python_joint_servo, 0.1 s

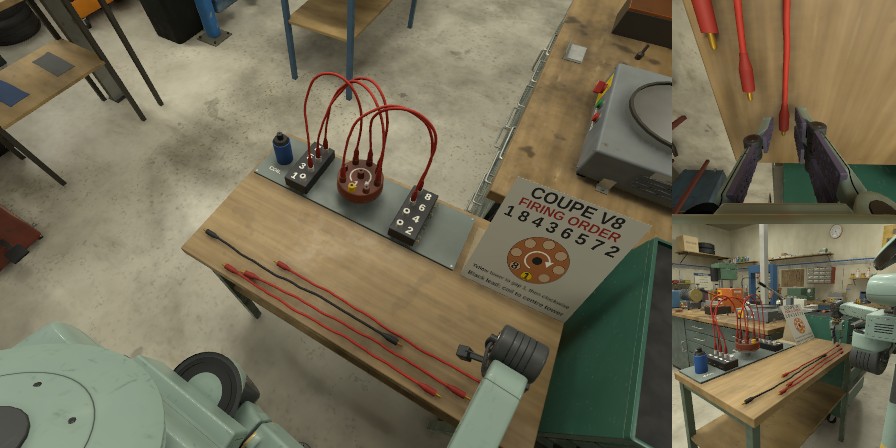R joints 101 103 -80 94 -89 97 -98, 547 -464 43, 1 -21 -98, 100 4 0, 27. Torso joints 518. Base. Camera 320 -214 851, 42 27 -86, 53 -85 -1
arm.servo_j([1.758, 1.793, -1.402, 1.643, -1.548, 1.694, -1.713])
arm.gripper.move(0.027)
torso.move(0.518)
base.move(0.000, 0.000, 0.000)

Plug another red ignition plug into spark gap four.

arm.servo_j([1.757, 1.773, -1.428, 1.658, -1.569, 1.676, -1.667])
